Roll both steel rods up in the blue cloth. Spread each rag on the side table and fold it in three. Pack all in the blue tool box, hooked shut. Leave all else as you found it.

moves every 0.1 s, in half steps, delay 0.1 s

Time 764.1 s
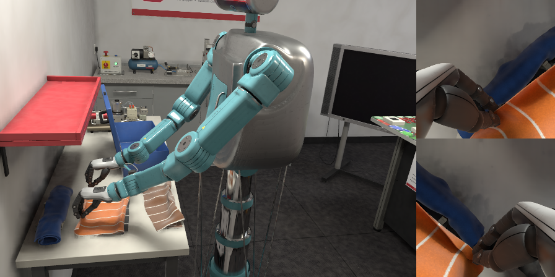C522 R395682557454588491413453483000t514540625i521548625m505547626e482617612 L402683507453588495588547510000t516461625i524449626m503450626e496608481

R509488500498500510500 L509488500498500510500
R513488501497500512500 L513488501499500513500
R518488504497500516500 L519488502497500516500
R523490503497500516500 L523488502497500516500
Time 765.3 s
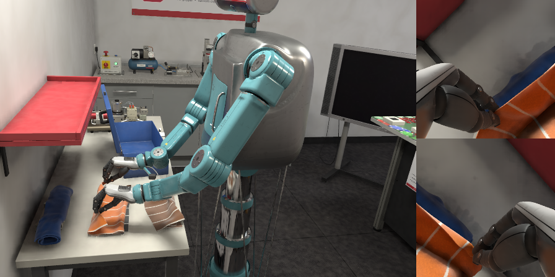C522 R411678558437577488425436486000t514540625i521548625m505547625e494622621 L418678508436577494576564508000t516461625i524449626m503450626e507613471

R531506503 L530508502
R525506502 L524508504
R516504503e502498505 L517506501
R511504500e498498504 L511504500
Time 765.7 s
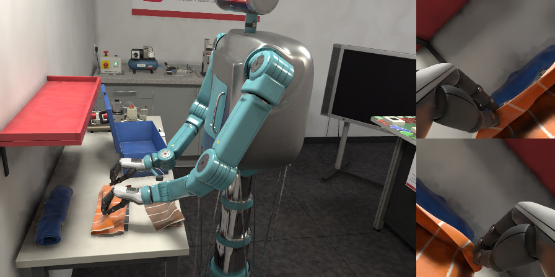C522 R417679559437577488425436486000t514540625i521548625m505547625e498623623 L424679509436577494576564508000t516461625i524449626m503450626e511615469

L506502501
R502502501
L500500500
hold
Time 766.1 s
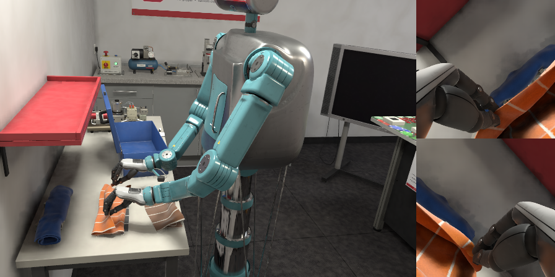C522 R418680559437577488425436486000t514540625i521548625m505547625e498622624 L425680509436577494576564508000t516461625i524449626m503450626e512615469

hold
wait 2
R504500500 L504500500
R508500501 L511502500
R516502503501500498500 L517504501499500497500
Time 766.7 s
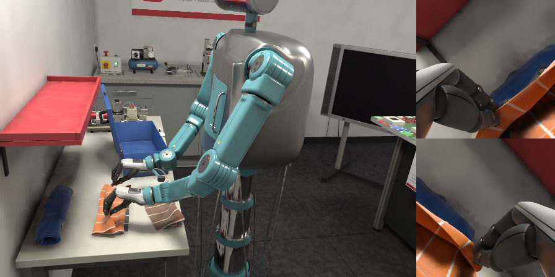C522 R418680559437577488425436486000t514540625i521548625m505547625e498622624 L425680509436577494576564508000t516461625i524449626m503450626e512615469

R521504503502500496500 L521504503e505498489
R523504503502500496500 L525504502499502497500
R524506504502500496500 L527508503500502496500
R526506505502500495500 L528510501500500496500
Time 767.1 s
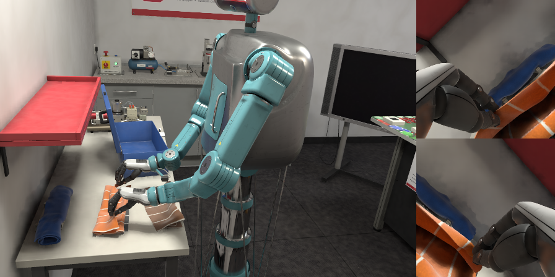C522 R422680560438578488424437485000t514540625i521548625m505547625e501623625 L430680509437578494577563507000t516461625i524449626m503450626e513615467

R526506505501500494500 L525510502502500496500
R523508503 L523510503502500496500
R516508503501500498500 L517510501500500496500
R510506502501500498500 L511508500
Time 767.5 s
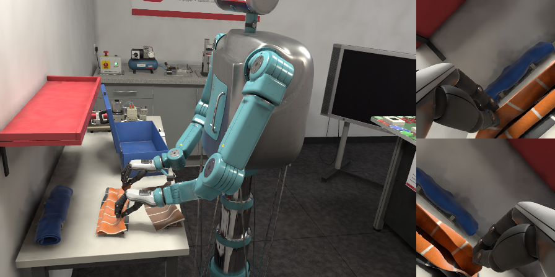C522 R428682561441580489421440485000t514540625i521548625m505547625e504623627 L435682510440580494579560508000t516461625i524449626m503450626e516616465

R508504501 L508506501
hold
hold
hold
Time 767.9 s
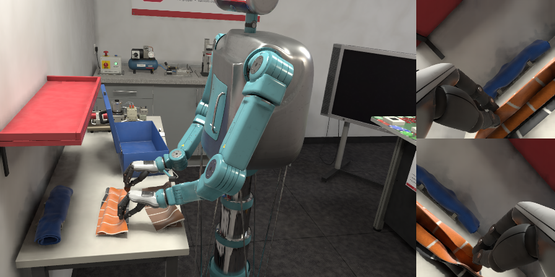C522 R430683561442581489421441485000t514540625i521547625m505547625e505623628 L437684510441580494580559508000t516461625i524449626m503450626e517616465

R500498500i499490496m500494497 Li496513495m501506497
R500496500t502510496i500497499m499501499 L501496498t500488495i497506497m501500498
R502496501t501496499i501511502m499512501 L503496499t500502498i498494499m501490499
R505498502t501485500i501518501m500519500 L504496500t500512499i500484501m500486500
